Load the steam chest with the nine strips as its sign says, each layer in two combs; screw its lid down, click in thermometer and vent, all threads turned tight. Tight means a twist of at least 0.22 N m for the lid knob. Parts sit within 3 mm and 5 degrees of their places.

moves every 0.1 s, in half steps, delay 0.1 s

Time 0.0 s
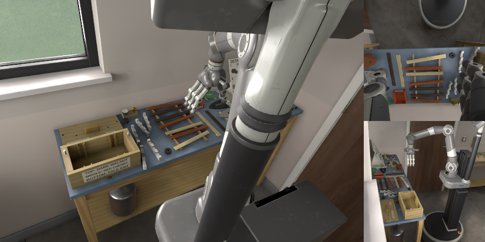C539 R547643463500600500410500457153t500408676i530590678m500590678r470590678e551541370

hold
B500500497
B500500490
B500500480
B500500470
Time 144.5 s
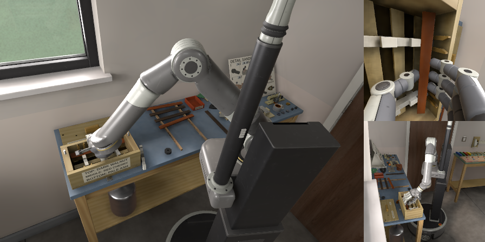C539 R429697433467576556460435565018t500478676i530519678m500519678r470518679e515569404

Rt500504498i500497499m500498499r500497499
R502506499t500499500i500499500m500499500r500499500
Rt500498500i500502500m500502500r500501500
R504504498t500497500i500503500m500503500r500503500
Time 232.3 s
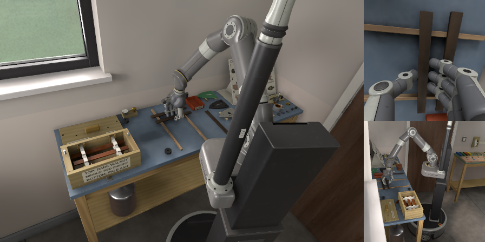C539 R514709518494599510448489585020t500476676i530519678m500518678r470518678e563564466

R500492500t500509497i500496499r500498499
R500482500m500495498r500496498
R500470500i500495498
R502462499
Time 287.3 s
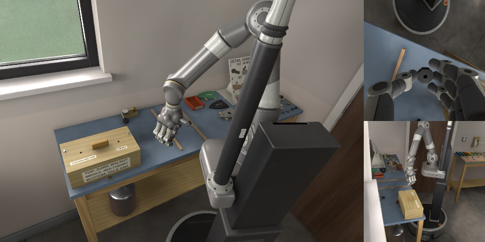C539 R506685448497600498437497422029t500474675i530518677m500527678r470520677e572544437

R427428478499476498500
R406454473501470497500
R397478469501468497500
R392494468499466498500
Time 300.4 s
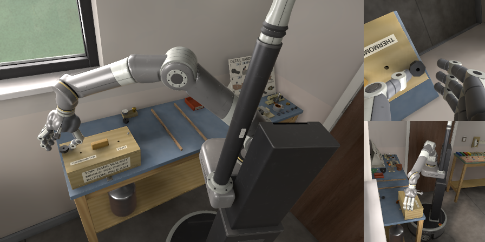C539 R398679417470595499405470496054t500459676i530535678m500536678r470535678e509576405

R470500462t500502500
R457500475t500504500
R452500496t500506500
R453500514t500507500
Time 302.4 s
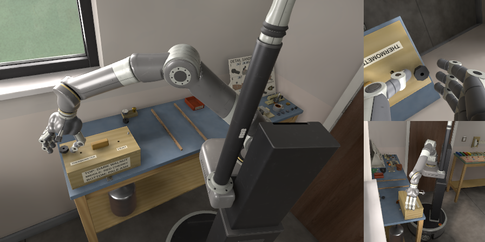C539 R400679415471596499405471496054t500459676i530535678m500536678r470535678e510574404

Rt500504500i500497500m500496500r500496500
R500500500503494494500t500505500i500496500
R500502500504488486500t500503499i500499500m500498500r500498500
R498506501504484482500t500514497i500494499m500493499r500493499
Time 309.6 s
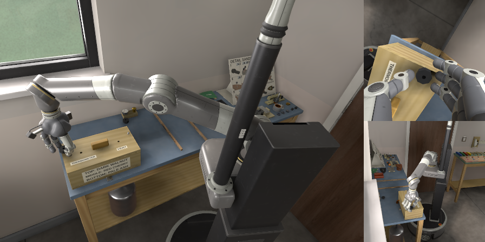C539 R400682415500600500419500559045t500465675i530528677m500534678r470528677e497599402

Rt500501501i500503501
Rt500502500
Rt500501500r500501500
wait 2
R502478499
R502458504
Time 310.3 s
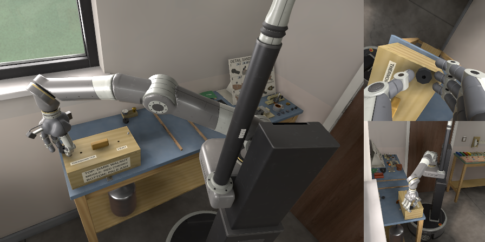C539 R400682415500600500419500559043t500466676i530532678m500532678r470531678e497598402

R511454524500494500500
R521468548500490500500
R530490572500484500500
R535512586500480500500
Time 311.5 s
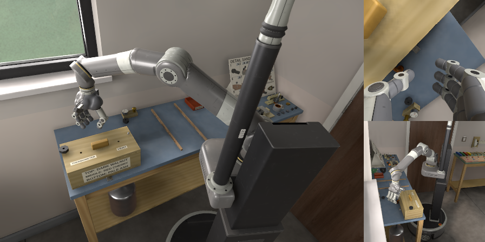C539 R418683461498600499404499528043t500466676i530532678m500532678r470531678e506584424

R547530588500478500500
R548528585500478500500
R555528584503478501500
R559528580501478502500
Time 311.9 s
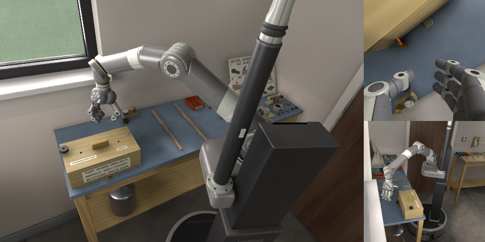C539 R429689480498600499401498511043t500466676i530532678m500532678r470531678e510584434

R560528572501478502500
R558528566501478502500
R549522549501482502500
R537514535500488500500
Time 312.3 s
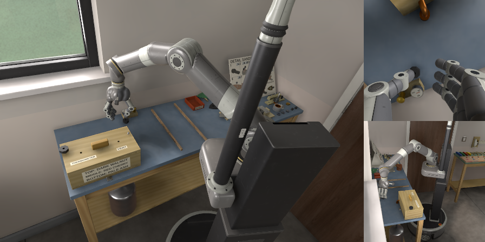C539 R441696496497600499400497493043t500466676i530532678m500532678r470531678e515583444

R520506516502494499500
hold
hold
R500500500
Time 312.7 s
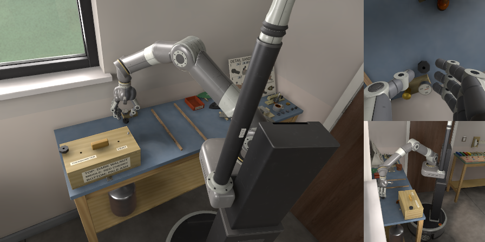C539 R446698501497600500401497487043t500466676i530532678m500532678r470531678e517582447

R501500502
hold
R501500502
hold
hold
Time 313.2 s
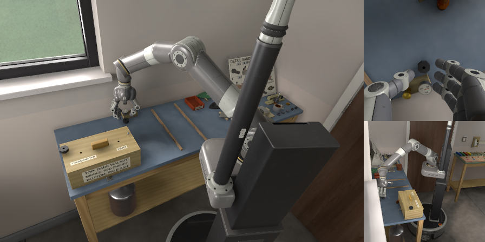C539 R446698501497600500401497488043t500466676i530532678m500532678r470531678e517582447

hold
R502516499498502501500t500499500i500501500r500501501
R502532499498504501500
R500540500r500501500
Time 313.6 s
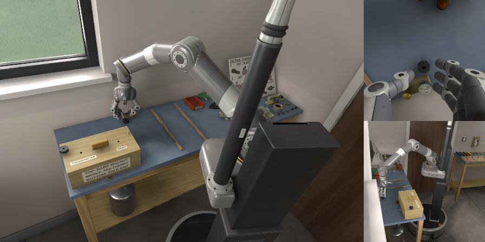C539 R447699501497600500401497488043t500466676i530532678m500532678r470531678e517583448

R500536500
R500530500
R501526502
R500516500
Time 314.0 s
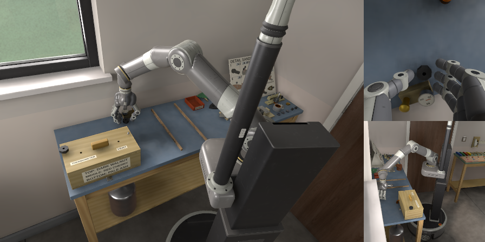C539 R446707501497600499401496489044t500465676i530532678m500532678r470532678e515587449

R500504500
hold
hold
hold
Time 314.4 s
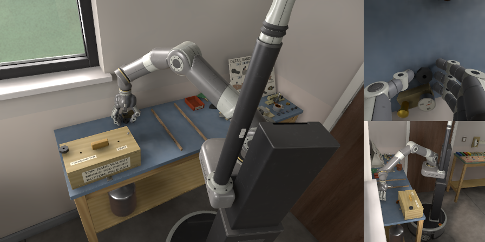C539 R446709501496600499401496489044t500465676i530532678m500532678r470532678e515588450

hold
hold
R501498497
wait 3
Rt500504500i500495500m500495500r500496500
Rt500505500i500494500m500494500
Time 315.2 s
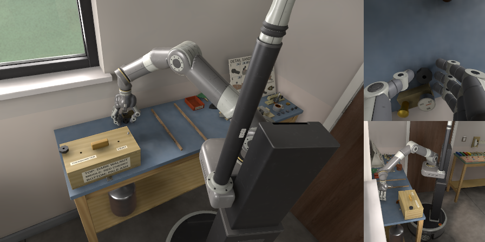C539 R446709501496600499401496489044t500465676i530532678m500532678r470532678e515588449

R500500500r500496500
Rt500505500i500494500m500494500r500496500
Rt500505500r500496500
Rt500505500r500496500
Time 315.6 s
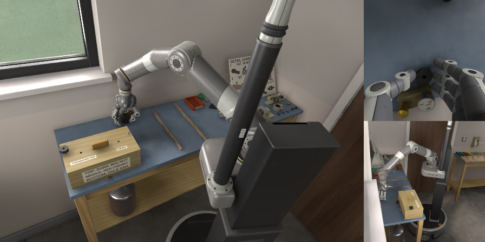C539 R446709501496600499401496489034t500470676i530526678m500526678r470528678e515588449

Rt500501499m500499499r500501500
Rt500503499i500499499m500497499r500500499
Rt500506498i500497499m500495498r500499499
hold
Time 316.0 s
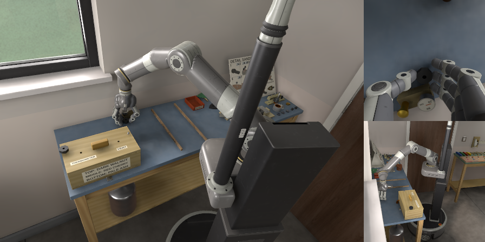C539 R446709501496600499401496489031t500472676i530523678m500526678r470526677e515588449

Rt500507498i500497499m500493498r500498500
R500492500r500498500
R500482500m500492498
R501470502r500498500
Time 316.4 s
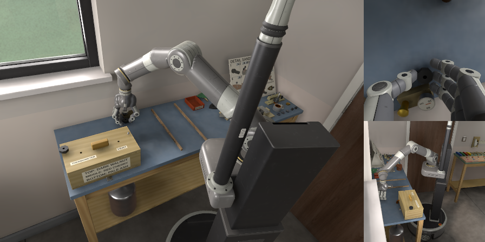C539 R446708501496600499401496489029t500474675i530520677m500526678r470524677e515588449

R503462501i500499500
R502458499e505480484
R500460500e503482485
R499476498e503490494
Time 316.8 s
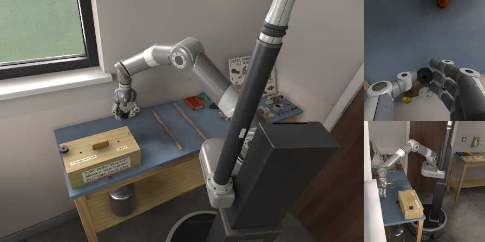C539 R447700501496600499401496489029t500474675i530519677m500526678r470522677e517584447

Re502498499
hold
hold
R501476497
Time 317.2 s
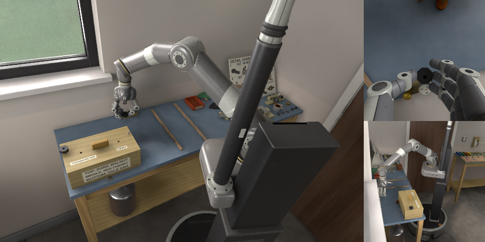C539 R446698501496600499401496489029t500474675i530519677m500526678r470522677e517582447

R502454492500496500500
R507444476500484500500
R511448458499472498500
R514458449499464498500
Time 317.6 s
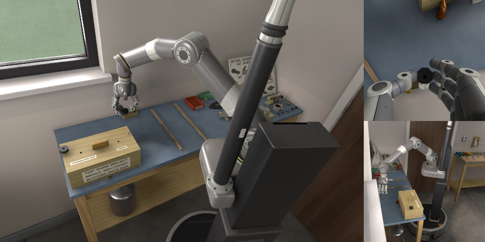C539 R448687496497600499403496478029t500474675i530519677m500526678r470522677e521575443

R514470447499462498500
R514480447499462498500
R514486445497462499500
R516490446498462501500
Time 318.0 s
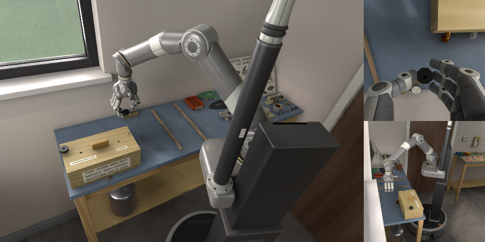C539 R450683485497600498411497454029t500474675i530519677m500526678r470522677e525569440

R517490448498464501500
R515488444497464499500
R514490445497462499500
R514492447499462498500
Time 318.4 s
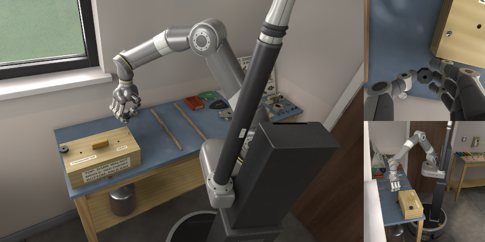C539 R454680473498600496428496431029t500474675i530519677m500526678r470522677e530562436

R514490447498464501500
R515490444498464501500
R516490446498462501500
R514490447497462499500
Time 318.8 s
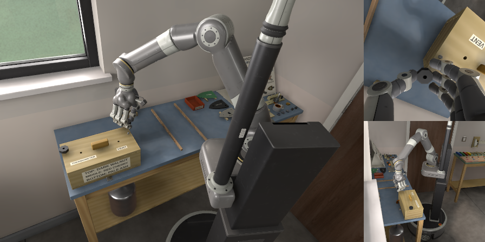C539 R457679461498600495451495413029t500474675i530519677m500526678r470522677e535558433

R512490450497466499500e513486482
R510492460498472501500
R508496468498480501500
R505498484498490501500
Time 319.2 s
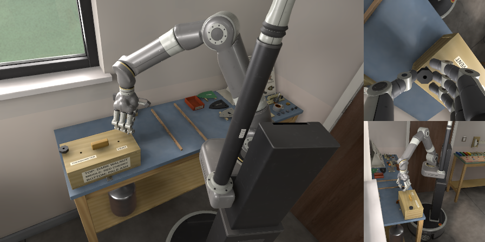C539 R460677451499600494473494404029t500474675i530519677m500526678r470522677e539554430

hold
hold
R500508500498500496500
R500516500500500496500
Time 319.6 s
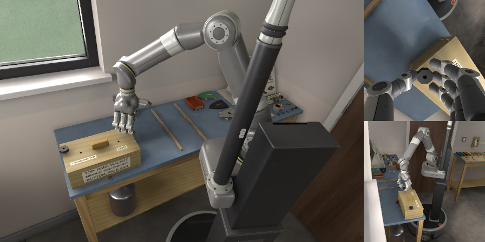C539 R460677450500600493476493403029t500474675i530519677m500526678r470522677e539554430

R498518501
R500514500
hold
hold
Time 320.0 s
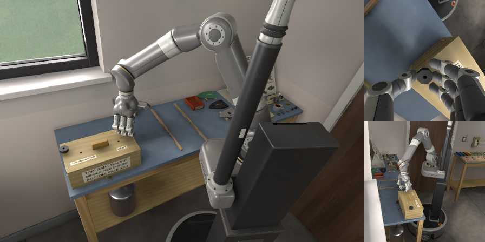C539 R460680450501600493476494403029t500474675i530519677m500526678r470522677e537555430

R500500500
hold
R500500500500506500500t500507498i500499500m500490497r500499500
R502500499500544500500t500514496i500495499m500487496r500495499
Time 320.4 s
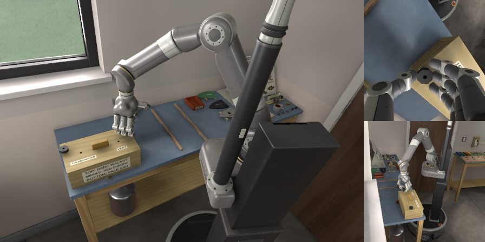C539 R460680450501600493475494403029t500474675i530519677m500526678r470522677e537555430

R502500499500586500500t500517494i500494498m500485495r500494498
R504498498500604500500m500484495r500494498
R503498496500604500500t500512496i500498499m500486496r500498499
R500498496500602500500t500509498i500501501m500488497r500501501e499490464
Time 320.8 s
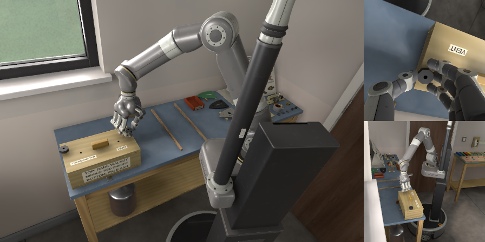C539 R460681450497600494423494436028t500476675i530514675m500526678r470517675e537554427

R500498496500600500500t500506498i500503501m500489497r500503501
R498500496500598500500t500505499i500503502r500504502
R499500498500598500500t500504499i500503501m500491498r500504501
R499498498500598500500t500503499i500503501
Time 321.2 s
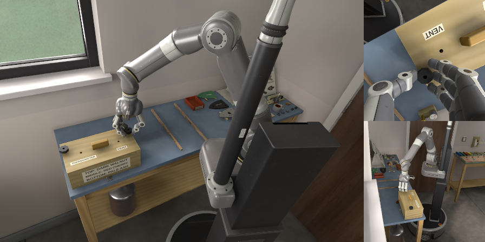C539 R460681450494600497400494507029t500474676i530516677m500526678r470519677e537553420

R498500496500598500500t500503499m500492498r500502500
R499500498502582499500t500502499r500502500e489502463
R499500498502544499500t500504499m500491498r500501500
Rt500507498m500490497r500499500
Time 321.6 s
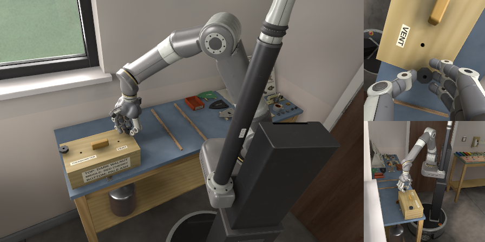C539 R460681449494600502425494565030t500473676i530518677m500526679r470522677e535552412

Rt500509498i500498500m500489497r500498500
hold
hold
Rt500506498i500500499m500492498
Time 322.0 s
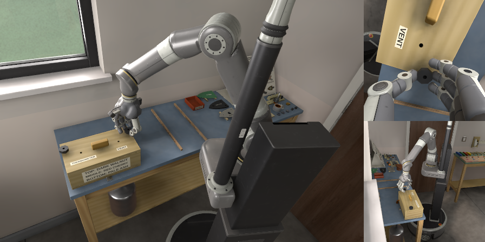C539 R460681449494600502426494567029t500474676i530517677m500525679r470520677e535553412

Rt500502499i500501500m500497499
Rt500499500m500501500r500501500
Rt500498500i500503501m500502500r500503500
Rt500497500i500504500m500503500r500504500
Rt500496500i500505500m500504500r500505500
Rt500489500i500515501m500509500r500511501
